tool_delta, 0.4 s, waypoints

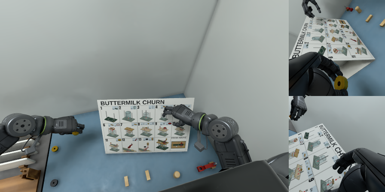R 106 503 269, -32 91 27, -68 -42 59, 42, tips 13 12 105, 20 67 106, 5 66 105, -8 34 55, -18 33 50. L -295 556 237, -5 97 22, -97 1 -25, 23, tips 12 -21 104, 20 -56 106, 5 -56 105, -9 -36 47, -18 -35 43. Base. Camera 737, 0 79 61, 100 0 0

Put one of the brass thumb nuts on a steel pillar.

R506497495500500500501t500500500i500500500r500500500l499500499 L506502496500499500485t501487497i499507498m501505498r500500500l500500500 B416526498
